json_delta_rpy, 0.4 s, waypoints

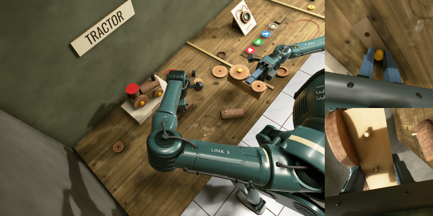R 317 -11 140, 3 100 -1, -1 -1 -100, 47. L 483 201 47, 0 1 -100, -73 68 0, 17. Base. Camera 140 469 827, 45 -24 -86, -68 -72 -16

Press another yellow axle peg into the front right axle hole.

{"right": {"position": {"x": -0.2, "y": 0.0, "z": 0.8}, "rotation": {"roll": 0.0, "pitch": 0.2, "yaw": -0.1}, "grip": 0.34}, "left": {"position": {"x": 0.0, "y": 0.0, "z": 7.0}, "rotation": {"roll": -0.5, "pitch": -0.1, "yaw": 0.0}, "grip": 0.00}, "base": {"forward": -0.7, "left": 0.0, "turn_left": 0.0}}
